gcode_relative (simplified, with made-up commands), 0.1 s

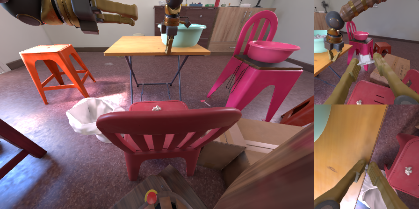R 616 -467 522, 23 -15 -96, -82 51 -28, 6. L 491 -210 662, -27 -96 -9, -92 23 31, 29. Camera 150 -50 664, 61 -46 -65, -59 -81 1

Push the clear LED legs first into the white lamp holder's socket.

T1 G91 G1 X-0.1 Y-1.3 Z0.0 A-0.1 B-0.4 C-0.1 S10.5
T2 G91 G1 X0.0 Y0.0 Z0.0 A0.0 B0.0 C0.0 S0.0
